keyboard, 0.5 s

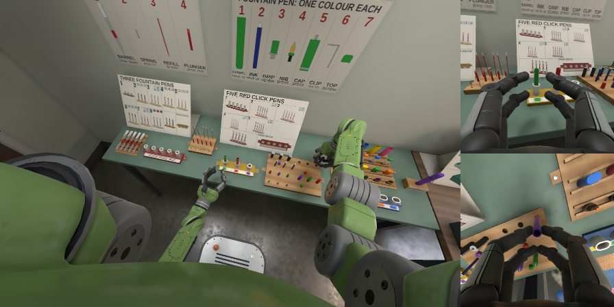R 452 760 412, 0 100 1, 84 0 -54, 8, tips 18 -12 146, 18 12 146, -18 6 144, -18 -6 144. L -59 755 353, 37 2 93, 93 0 -37, 26, tips 18 21 147, 18 -21 147, -18 -21 147, -18 21 147. Base. Camera 833, 0 86 52, 100 0 0

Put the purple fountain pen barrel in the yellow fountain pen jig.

R> a4 r41 k1 x8
